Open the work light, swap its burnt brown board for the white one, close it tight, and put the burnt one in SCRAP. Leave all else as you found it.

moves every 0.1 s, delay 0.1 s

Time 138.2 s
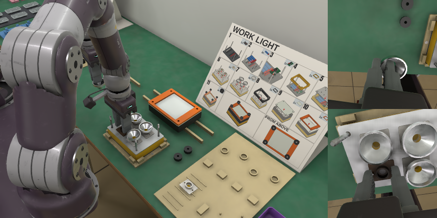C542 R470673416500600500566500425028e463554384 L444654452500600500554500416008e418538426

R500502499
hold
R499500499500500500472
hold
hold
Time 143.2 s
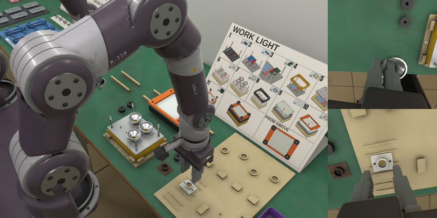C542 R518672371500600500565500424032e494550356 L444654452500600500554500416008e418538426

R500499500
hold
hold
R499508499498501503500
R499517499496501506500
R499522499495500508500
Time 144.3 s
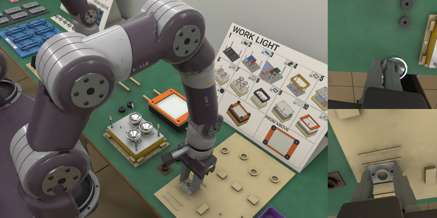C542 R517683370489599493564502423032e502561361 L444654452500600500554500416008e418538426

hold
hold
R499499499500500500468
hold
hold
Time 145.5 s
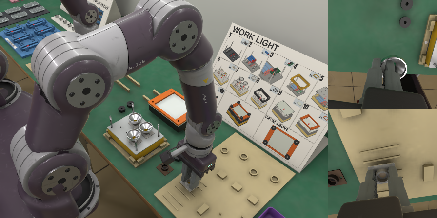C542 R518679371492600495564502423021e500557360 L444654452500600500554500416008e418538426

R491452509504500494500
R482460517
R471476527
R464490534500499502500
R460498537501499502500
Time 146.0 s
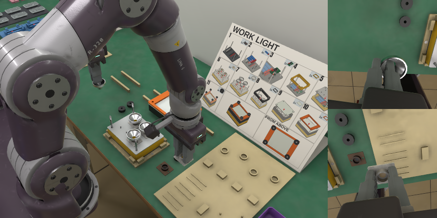C542 R511658377501600500564499423021e483541355 L444654452500600500555500416008e418538426

R459499537
R458500537
R458500537501499502500
R458500537
R459499537502499502500
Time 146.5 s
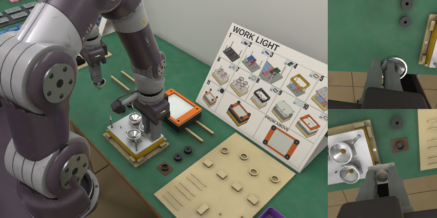C542 R491658397500600500565500424021e472541365 L444654452500600500554500416008e418538426

R460499537
R462501535
R470506526
R481510515
R492508507
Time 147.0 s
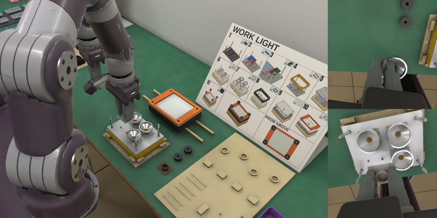C542 R472659415500600501566501424021e463544375 L444654452500600500554500416008e418538426

hold
hold
R499499498
R499500499
R499507499
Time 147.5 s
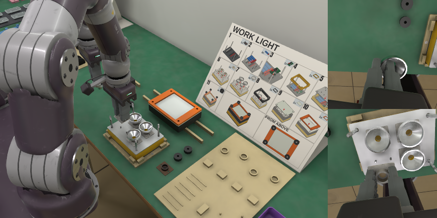C542 R470661417499600502565502424021e462546377 L444654452500600500554500416008e418538426

R500515499
R500520499
R500521499500500500500
R500518499
R500513499
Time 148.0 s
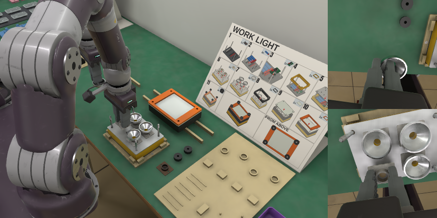C542 R470669417499600501566502425021e463551382 L444654452500600500554500416008e418538426

R500507498
hold
hold
hold
R499500500
R499502500
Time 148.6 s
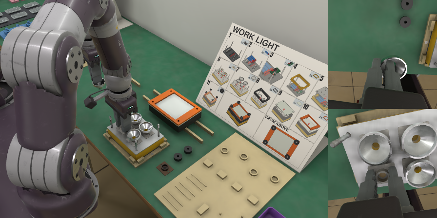C542 R470673417499600501566502425021e463554384 L444654452500600500554500416008e418538426

R500503499
R500504498
R500503499
hold
hold
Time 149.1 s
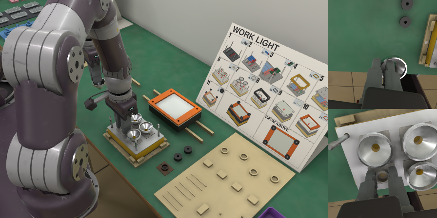C542 R470675417499600501566502425021e463555385 L444654452500600500554500416008e418538426

hold
R499500498500500500510
R500500498500500500508
R500499499
hold
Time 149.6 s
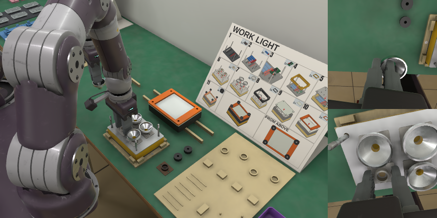C542 R470675417499600501566502425029e463555385 L444654452500600500554500416008e418538426

hold
hold
R499488499
R500476498
R500463498499500499500
R503458495499500499532 L501499497
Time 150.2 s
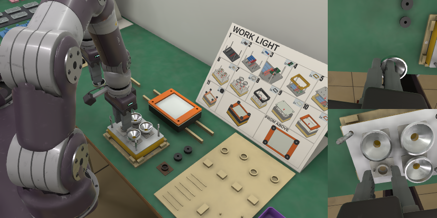C542 R470668417499600501566502424029e463552382 L444654452500600500554500416008e418538426

R516468485 L505500491
R530483473 L510500483
R538494465499500500500 L518500472
R540498463 L523500464
R540500462 L525501460
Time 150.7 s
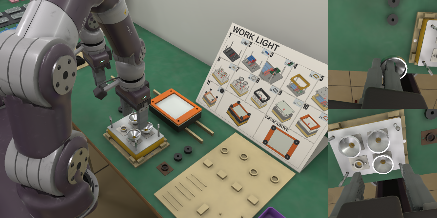C542 R482657406499600501566501425061e467542370 L450655444500600500555500416008e420538423

R539500462 L525501460
R539500463 L525501460
R538499465 L523501462
R530500472 L518501470
R521500480 L513500479
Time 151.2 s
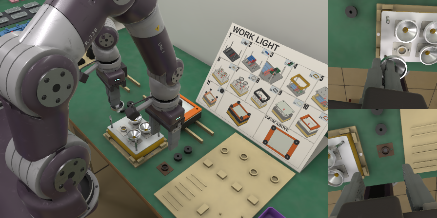C542 R502657387498600501566502425061e478540360 L463656424499600501555501416008e428539413

R511500489499500498500 L506499489
hold
hold
hold
L499508500
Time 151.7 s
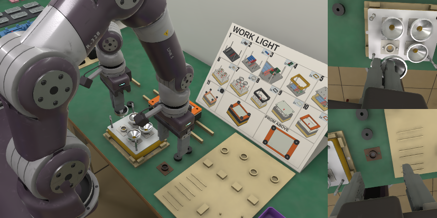C542 R506657383500600500566500425061e481540358 L465656421500600500555500416008e429539411

L500516500
L500521500
L499522500
L498519499
L499514499
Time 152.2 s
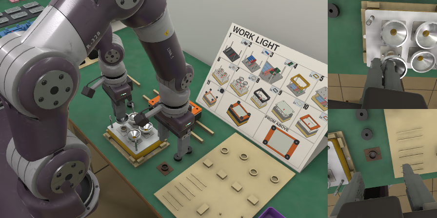C542 R507657383500600500566500425061e481540358 L465666421500600500555500416008e435545412

L499507499
L499502500
hold
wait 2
L499501499
L499503499
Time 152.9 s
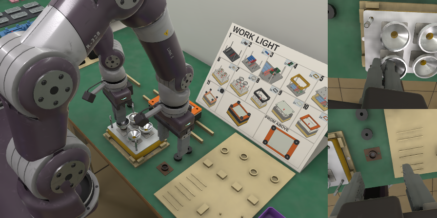C542 R507657383500600500566500425061e481540358 L465669421500600500555500416008e438547413

L500504500
L500504500
L499504500
L499503500
hold
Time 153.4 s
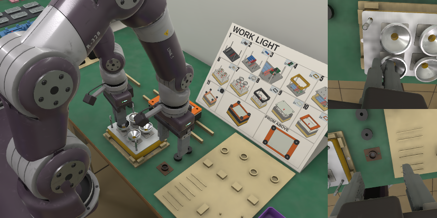C542 R507657383500600500566500425061e481540358 L465671421500600500555500416008e439549413

L499500499
hold
hold
L499500500500500500510
hold
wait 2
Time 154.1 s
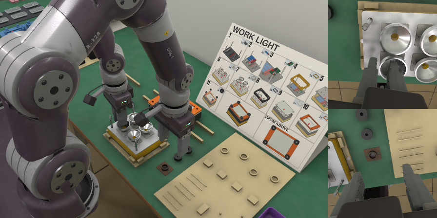C542 R507657383500600500566500425061e481540358 L465671421500600500555500416018e439549414

hold
hold
R499488499 L499488499
R500479502 L500477500
R503481512502500502500 L504469505499499499500
R506489525505500505500 L510469513496498497540
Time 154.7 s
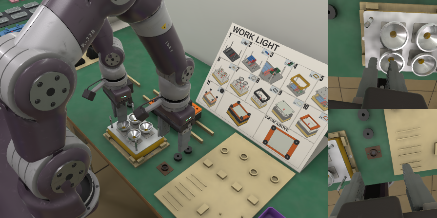C542 R507652384500600501566501425061e478538356 L466665421500600500555500416018e436546413

R511498539508500507500 L523478525493497494540
R513505548510500508500 L533488534490496492540
R515508553511500509500 L537495539489495491512
R515508553511500509500 L536498539488495491500
R514508552512500509500 L535499538488495491500
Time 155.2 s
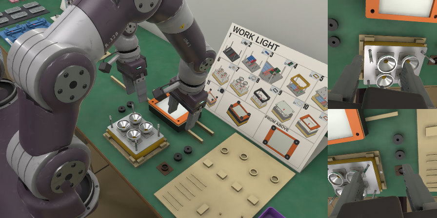C542 R513653407486598515564521426061e486544363 L480657436513598485559480422060e434545422

R513510550512500509500 L535501537489495491500
R512518545511500508500 L533511535490496491500
R511527538509500507500 L527522530491496493500
R507528524506501504500 L517526518494497495500
R503524510504501501500 L507523507
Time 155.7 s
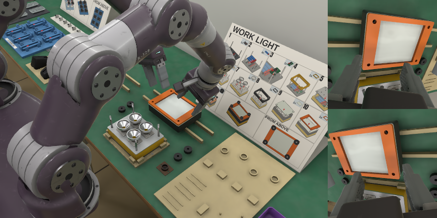C542 R520664431471591531560542432061e499565377 L497665455528590467560457433060e442564442

R499513501 L501513501
hold
hold
R500500500500500500500 L499500499
hold
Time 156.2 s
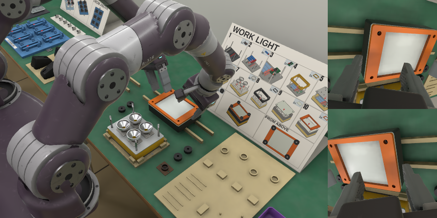C542 R520667431472590533559543432061e500567377 L497668455529590468560457433060e443567443

hold
R499505500 L500510498
R498512500 L500519497
R498518501500499500500 L502521495
R498519502 L504516493500499500500
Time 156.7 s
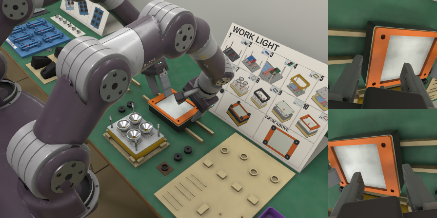C542 R520671432471590532560543432061e501569378 L498673455529590468560457433060e444570443

R496514503 L503508495
R494507504 L501502497
R494502505 L501498497500500499500
R495500504 L502499496
R495499504 L503499495
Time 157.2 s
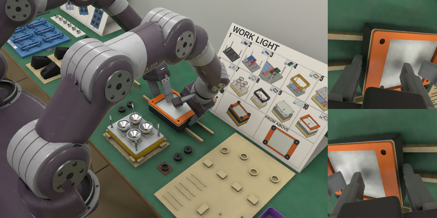C542 R518676434471590532560543433061e501574381 L499677453529590468561456433060e446573443

R495499504 L504499495
L504499495
hold
L503499495
hold
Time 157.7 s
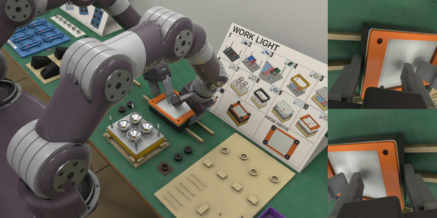C542 R518676434472591531560542432063e500574381 L500677453528591469561458433062e446572442

R495498504 L503498495
R495491504 L503491495
R495482503 L503482495
R495472503 L502472495
R494464503 L502465495
R494460503 L502461495
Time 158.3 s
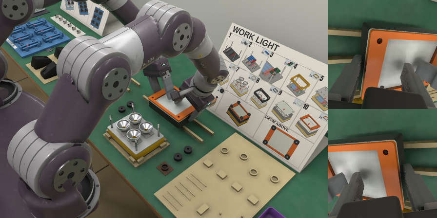C542 R518670434473591531561541432063e499569380 L500671452528591470561458433062e445568441

R492461501 L500461493
R485465495 L493465487
R477471488 L485471480
R470481481 L477482473
R465491476 L472491469
